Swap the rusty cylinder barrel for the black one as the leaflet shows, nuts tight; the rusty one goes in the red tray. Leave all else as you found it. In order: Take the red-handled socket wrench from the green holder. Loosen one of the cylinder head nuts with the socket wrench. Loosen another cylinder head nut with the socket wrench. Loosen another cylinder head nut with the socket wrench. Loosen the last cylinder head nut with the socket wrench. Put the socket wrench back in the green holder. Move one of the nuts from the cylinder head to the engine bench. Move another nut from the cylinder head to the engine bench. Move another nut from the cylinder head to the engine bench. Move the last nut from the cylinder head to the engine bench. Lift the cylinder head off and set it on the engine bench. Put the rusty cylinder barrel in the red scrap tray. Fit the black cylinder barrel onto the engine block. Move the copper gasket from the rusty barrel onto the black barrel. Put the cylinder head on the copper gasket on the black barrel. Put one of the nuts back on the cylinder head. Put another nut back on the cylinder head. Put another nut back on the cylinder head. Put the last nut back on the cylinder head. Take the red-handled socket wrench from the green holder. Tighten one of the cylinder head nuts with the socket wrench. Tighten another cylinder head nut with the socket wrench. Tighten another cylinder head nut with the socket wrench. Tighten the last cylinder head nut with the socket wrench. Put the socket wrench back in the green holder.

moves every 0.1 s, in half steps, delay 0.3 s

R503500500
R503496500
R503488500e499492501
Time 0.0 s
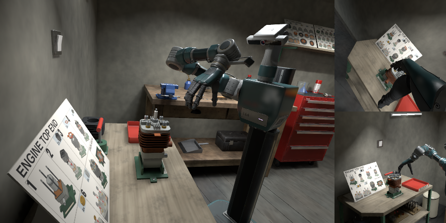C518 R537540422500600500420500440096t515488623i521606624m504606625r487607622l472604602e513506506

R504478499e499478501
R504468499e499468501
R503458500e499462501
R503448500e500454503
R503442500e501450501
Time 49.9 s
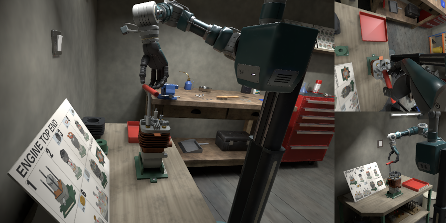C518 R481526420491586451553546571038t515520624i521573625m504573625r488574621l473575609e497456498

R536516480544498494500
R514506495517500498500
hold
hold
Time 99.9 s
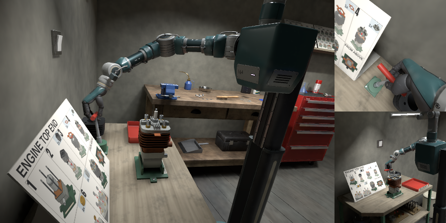C518 R429576447522597490413515453002t515536624i521556625m504551625r487548622l472551609e497491512

hold
R513500493505500509500
R524502488510498516500
R529506484511498520500
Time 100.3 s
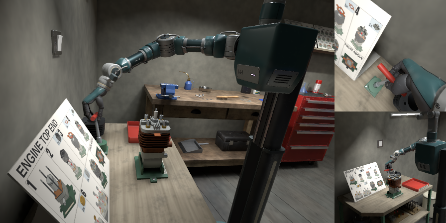C518 R429576447522597490413515453002t515536624i521556625m504551625r487548622l472552609e497491512

R529512484512498519500
R524518485510498516500
R519522488507498513500e501522501
R513522493e503526503
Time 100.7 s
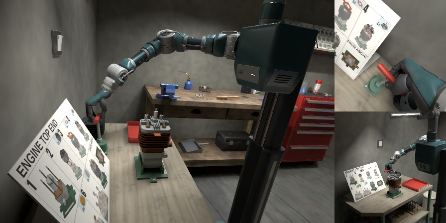C518 R433578445509600498412507453002t515536624i521556625m504551625r487548622l472552609e496486511

R509518497503500503500e500520497
R501508499e497506491
R504506499
hold
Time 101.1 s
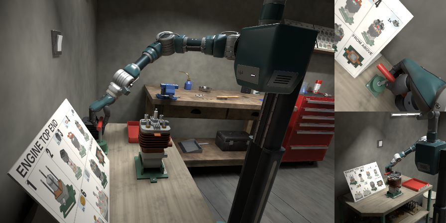C518 R434582443503600501412503452002t515536624i521556625m504551625r487548622l472552609e497489511

hold
R504498499t501507498i500495498
Rt500502500i500498500m500499500
Rt500499500i500501500m500501500r500501500l500501500
Rt500499500m500502500r500502500l500502500
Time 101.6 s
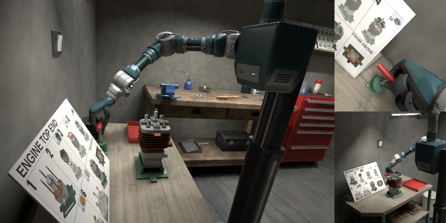C518 R435584443503600501412504452002t515536624i521556625m504551625r487548622l472552609e497489511

Rt500498500i500502500m500503500r500503500l500503500
Rt500498500i500502500m500503500r500503500l500503500
Rt500495500i500506500m500508500r500507500l500506500
Rt500490500i500511500m500512500r500513500l500515500
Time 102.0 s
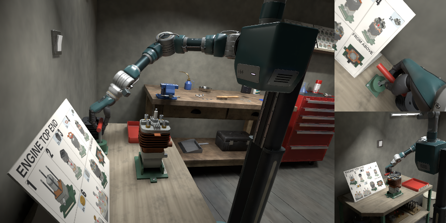C518 R435583443503600501412504452006t516535624i521558625m503553625r487550622l472553609e497489511

Ri500509500m500513500r500517500l500512501
Rt500495500l500509500
Rl500506500
hold
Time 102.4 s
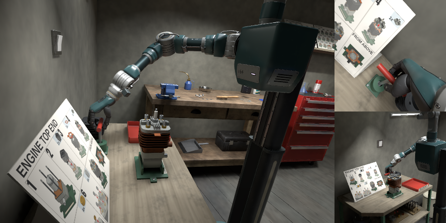C518 R435583443503600501412504452025t515526625i521568626m503565625r487563622l472566609e497489511

hold
hold
Rm501500500
hold
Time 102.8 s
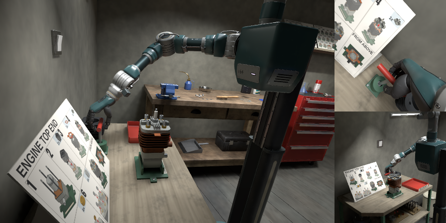C518 R435583443503600501412504452030t515524625i521569625m503569625r487570622l472572609e497489511

hold
hold
hold
R503482500
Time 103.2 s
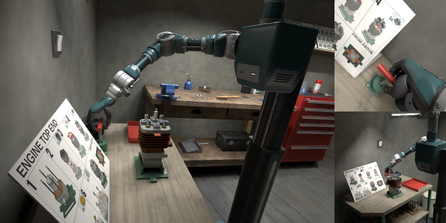C518 R435583443503600501412504452030t515524625i521569625m504569625r487570622l472572609e497489511

R503466500
R501456499
R503460497
R503474497
hold
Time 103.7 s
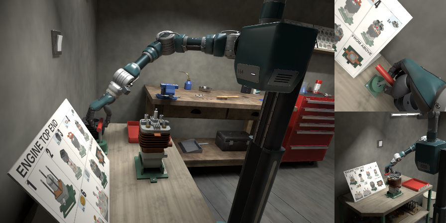C518 R434580443503600501412504452030t515524625i521569625m504569625r487570622l472572609e497487512

hold
hold
Rt500499500i500502500
Rt499491501i499511502m500492494r501495498l500499500
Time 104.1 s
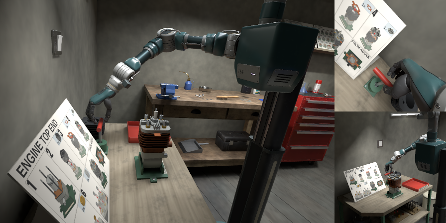C518 R435575443503600501412504452030t515524625i521569625m504569625r487570622l472572609e497484513

Rt499478502i497523502m501478477r502479485l503486495
Rt500472500i495527499m501477462r502472467l507470480
Rt500473497i495524496m503486463r501477454l506469462
Rm501497476r501492462l505484461
Ri499507498m500499488r501499482l500497472
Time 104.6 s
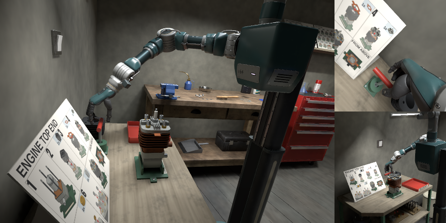C518 R435575443503600501412504452045t514509627i519587628m503552610r489555612l474563606e497484513

Rm500499494l500500490
Rm500499496r500500498
R504498499t501501500i500499500r500501497l500500497
R511490497t501506502i500493502l500501497
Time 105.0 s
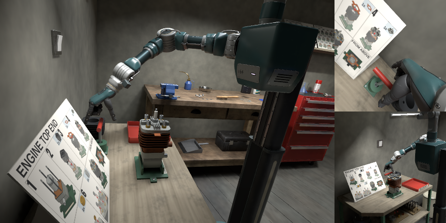C518 R435575443503600501412504452071t515489623i515605624m506544577r490540569l479539563e497484513

R521478496500502500500t500512501i500489501
R540460495500504500500t500515501i500485501
R558444491500506500500i500488500
R574436487499508501500t500509499i500488500
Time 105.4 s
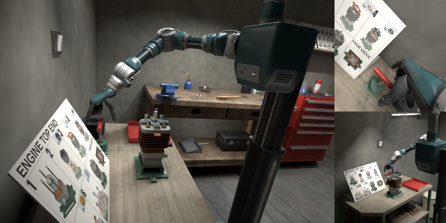C518 R436573443503600501412504453062t515494625i515599625m506543574r490541566l479539560e498483514

R582438482499510501500t500511500i500488500
R587448478501514501500t500512500i500488500
R591456471501518501500t500512500i500488500e504480504
R594468465500520500500t500509500i500488500e496484490
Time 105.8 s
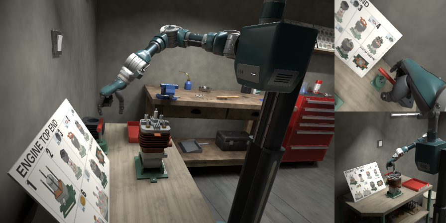C518 R448563442503600500410502457042t515507624i515584625m506543574r490541566l479539560e501479520

R594478460500520500500t500509500i500495500
R593488458501522501500t500505500i500498500
R589496459501522501500t500503499i500494499m500500499r500500499l500500499
R570498466500518500500t500500499i500499500m500501500
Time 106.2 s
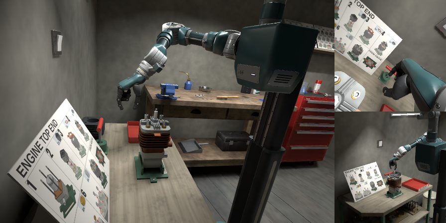C518 R466554436501600500405501469021t515521625i515569626m506543574r490541566l479539560e502475521

R547500477500512500500t500501500i500499500m500500501
R524500488t500505499i500497499m500500499
Rt500502501i500499500m500500501r500500501l500500501
Rt500501500i500498500m500501500
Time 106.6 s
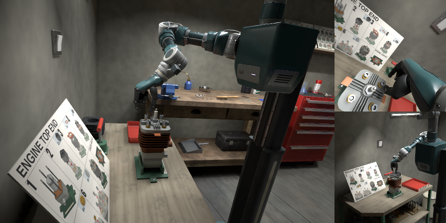C518 R483553428500600500401500483016t515524624i516567625m506544574r490540565l479539559e497477511

Rt500499501i500501501m500500501
Rt500501500i499501500
R503506497
R503514497
R501520499
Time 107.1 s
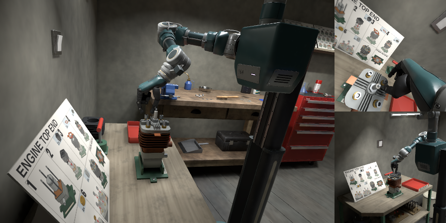C518 R484553428500600500401500484013t515527624i516566626m506544574r490540566l478539560e496477510

R501520499
R504514499
R504506499
hold
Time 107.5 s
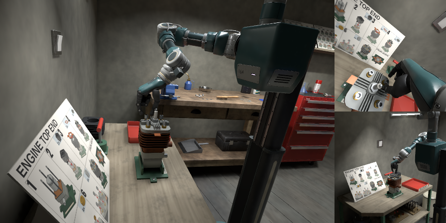C518 R484556428500600500401500484012t515527624i515566625m506543575r490540566l478539560e496479509

hold
Rt500504500i500496500
Rt500505500
Ri501495500
Rt500504500i501495500
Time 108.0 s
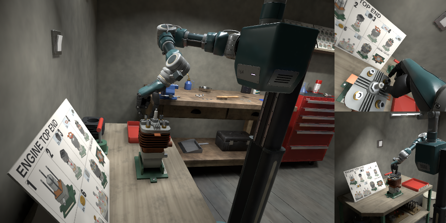C518 R484558428500600500401500484012t515528624i515566625m506543575r490540566l478539560e496480509

Rt500504500i501495500
Rt500504500i500495500
Rt500499500i500497500
Rt500505498i500495498m500500499r500500499l501500499
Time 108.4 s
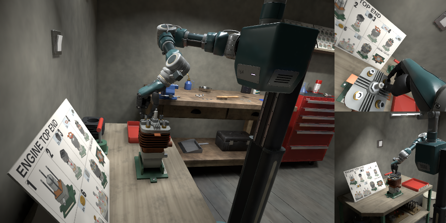C518 R484558428500600500401500484004t515533624i516560625m506543574r490540566l478539560e496480509

Rt501511496i502490496m500500497r500500497l501500497
Rt501516495i502487495
Rm500500497r500500497l501500497
Rm500500497r500500497l501500497
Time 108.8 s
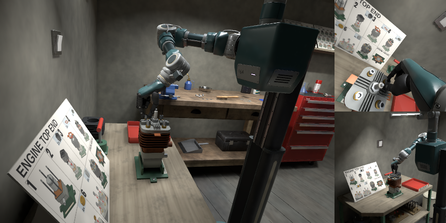C518 R484558428500600500401500484002t515534624i516558625m506544573r490540565l479539559e496480509

Ri502487495m500500497r500500497
Rm500500497r500500497l500500498
Rm500500497r500500497l500500498
R503498497500492500500
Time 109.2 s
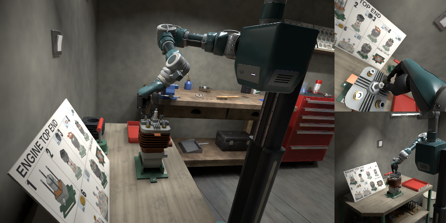C518 R484558428500600500401500484001t515535624i516558625m506544570r490540561l479539555e496480509

R503498497500474500500m500500497r500501497l500501498
R501498499500452500500
R503498497500434500500m500500497e524478554
R504498499500422500500r499501499l500501499
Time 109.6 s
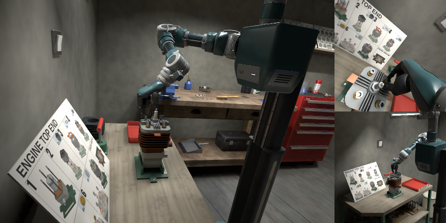C518 R484558428500600500402500480001t515535624i516558625m506544567r491540559l479539553e496480509

R504500499500416500500
R504500499497420500500m500501499r499501499l500501499e522472534
R504498499497432500500e515484522
R503498497497452500500e508494511
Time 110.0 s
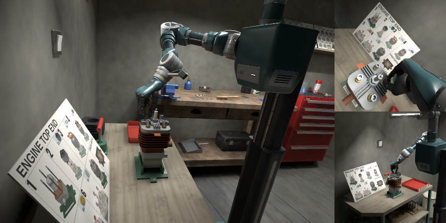C518 R484558428500600501423501436001t515535624i516558625m507544564r490541557l479541552e500476518

R502494496500474500500
R501492499
R503488497
R504486499
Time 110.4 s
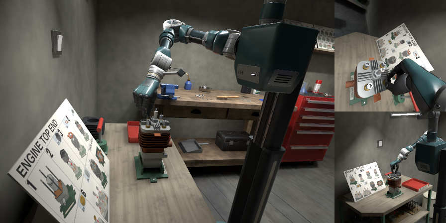C518 R484557428500600500458500409001t515535624i516558625m507545563r490542556l478542551e503471523

R503486500
R503490500
R503494497
hold
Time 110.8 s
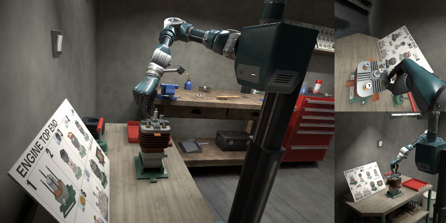C518 R484555428500600500458500409001t515535624i516558625m507545563r490542556l478542551e504470523

hold
hold
R493500510500506500500
R480502522500512500500t502513496r500501500
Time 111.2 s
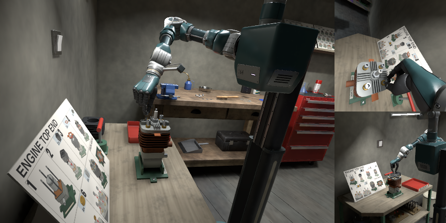C518 R484554428500600500458500409001t515535624i516558625m507545563r490542556l478542551e504469523

R459510544500524500500
R445524558500532500500
R441546562500534500500
R446566557501530501500
R457582547501524501500
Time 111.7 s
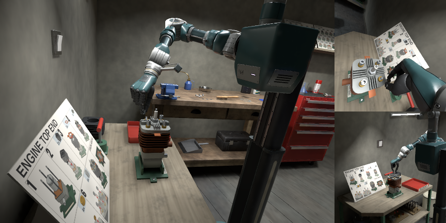C518 R479555432500600500450500413001t515535624i516558625m507545563r490542556l478542551e506470526

R465594536501520501500
R473600529501516501500
R475602526499516501500
R477600528499514501500
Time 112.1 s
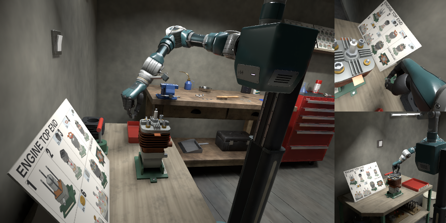C518 R467568445501600500433500426001t515535624i516558625m507545563r490543556l478542551e508480531

R478598526501514501500
R481582521501512501500
R487564515499510501500
R491546508
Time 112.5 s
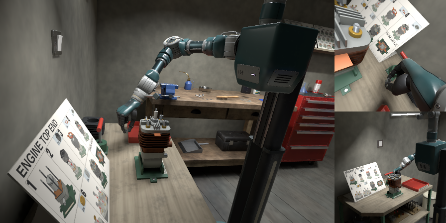C518 R460592452501600500424500435001t515535624i516558625m507545563r490543556l478542551e507497529

R497538506501502501500
R500528500
R501524499
R503514497
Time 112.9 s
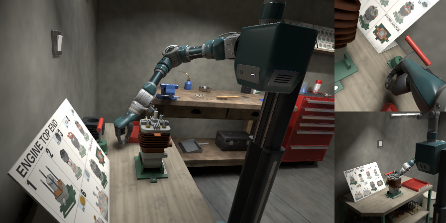C518 R458604455501600500420500440001t515535624i516558625m507545563r490543556l478542551e508504527

hold
hold
hold
Rt501507498i501493498
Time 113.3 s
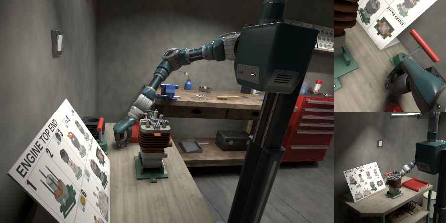C518 R457609455500600500420500440001t515535624i516558625m507545563r490543556l478542551e508508525

Rt499500500i500499500
Rt500499500i500501500
Rt500498500i500501500
Ri500502500
Rt500498500i499503500
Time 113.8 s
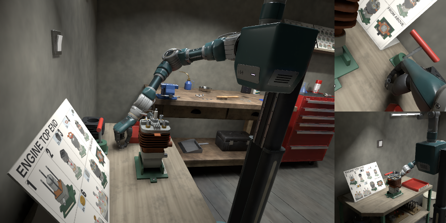C518 R457609455500600500420500440003t515534624i516559626m507545563r490543556l478542551e508508525

Rt500496500i499505500m500498503r500499502l500499503
Rm500498505r500498506
Rm500499508r500500505l501498506
Rr500499503
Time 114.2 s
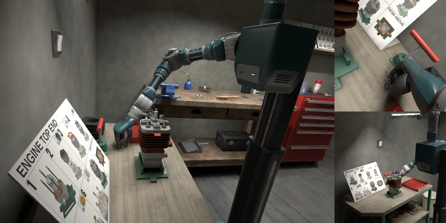C518 R457609455500600500420500440007t515531624i515562626m507544564r490542557l478541551e508508525

Rm500500504r500500502l500500503
Rm500500502r500500502l500500502
Rm500500502r500500502l500500502
Rr500500502
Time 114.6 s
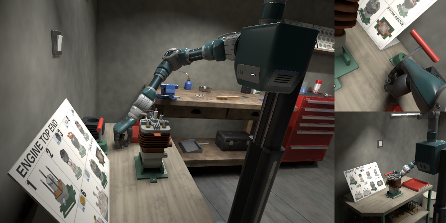C518 R457609455500600500420500440010t515529624i515565626m507543572r490541563l478540558e508508525

Rm499501502r500500502
R503492500t500499500i500501500r500500502
R504480499500502500500r500499501
R504466496500504500500r500499501
R509456492500510500500
R514446486500518500500
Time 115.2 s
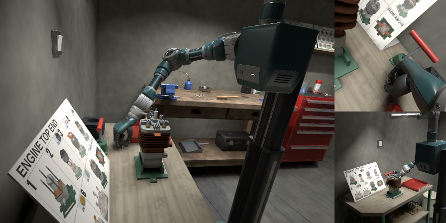C518 R457608455500600500420500440011t515528624i515566626m506544574r490541565l478539559e508508526

R524432479500530500500
R530416471500540500500
R535408467501546501500
R535404467501548501500
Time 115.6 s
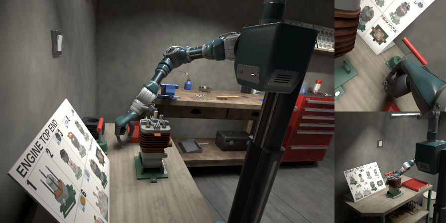C518 R460596453500600500413500451012t515528624i515566626m506544574r490540566l478539559e510504530

R536402465500548500500e478478477
R536402465501548499500
R536400465501548499500
R539402465501550499500
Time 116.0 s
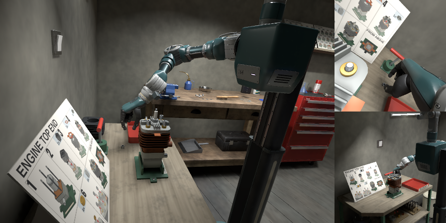C518 R467577446500600499401500483012t515528624i515566626m506544574r490540566l478539559e508501528

R542404465501552499500
R555418462501554499500e456470420
R573438460501560499500e454458400
R586470462503560500500e458458390
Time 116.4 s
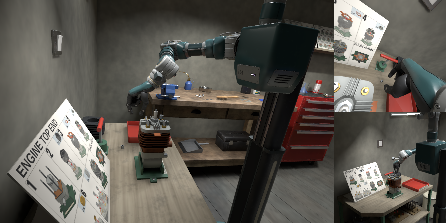C518 R475556440500600499402500519012t515528624i515566626m506544574r490540566l478539559e501497518

R591504468503554500500e468468395
R580524479501540499500e481474416
R557528487501526499500e488482442
R533518494501514499500e494486467
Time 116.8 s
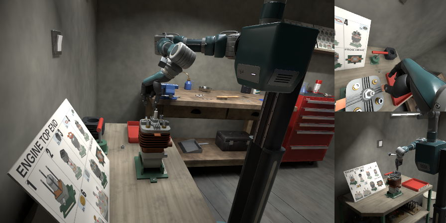C518 R488548434499600499415500552012t515528624i515566626m506544574r490540566l478539559e494491503

Re497490486
R506502497500502497500
hold
hold
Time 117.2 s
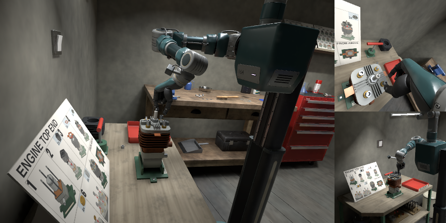C518 R498553431499600500425500566012t515528624i515566626m506544574r490540566l478539559e491486489

hold
R503508500
R504518499e499494496
R504522499e499488490
R503520497501500501500e499490487
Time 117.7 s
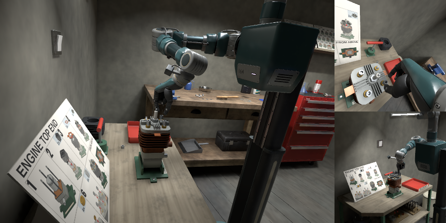C518 R498553431500600500425500566012t515528624i515566626m506544574r490540566l478539559e491487489

R503512500
hold
R503500500
hold
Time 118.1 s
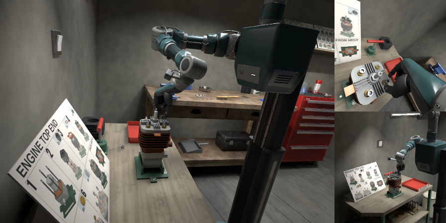C518 R499558431500600500425500566012t515528624i515566626m506544574r490540566l478539559e491485487

hold
hold
Rt500505500i500494500
hold
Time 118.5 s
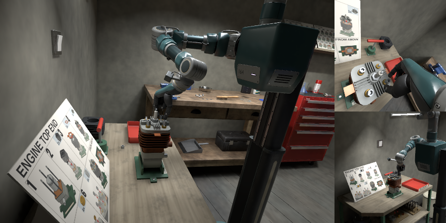C518 R499558431500600500425500566012t515528624i515566626m506544574r490540566l478539559e491485487

Rt500505500i500493500
Rt500504500i501493500
Rt500502500i501494500
Rt500499500i501494500
Rt501506498i501493497m500500499r500500499
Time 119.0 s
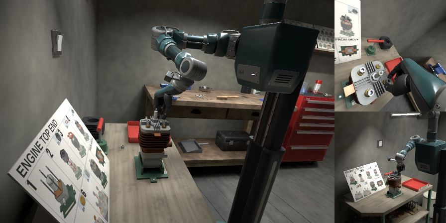C518 R499558431500600500425500566004t515532625i515560626m506544574r490540566l478539559e491485487

Rt501512496i502488495m500500497r500500497l501500498
R503500497t502516495i503485493
Rm500500497r500500497l501500497
Rm501500497r500500497
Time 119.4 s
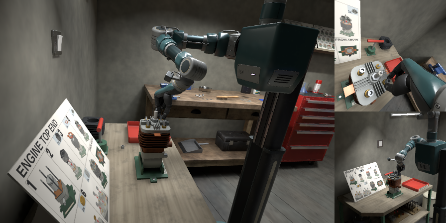C518 R499558432500600500425500566003t515533624i516557626m506544574r490540566l478539559e491485487

Rm501500497l501500498
Rm500500497r500500497l500500498
hold
Rm500500497r500501497l500500498
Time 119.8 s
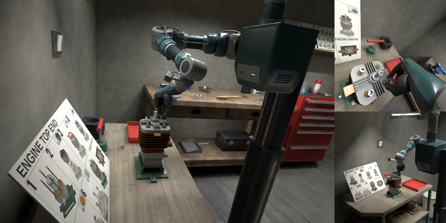C518 R499558432500600500425500566001t515534624i517556626m507544569r490540561l479539556e491485487

R503498497500488500500e500480503
R503498497500470500500m500500497r500501498l500501498e501458504
R503498497500448500500
R503498497500430500500m500501498r500501498
R503498497499418499500
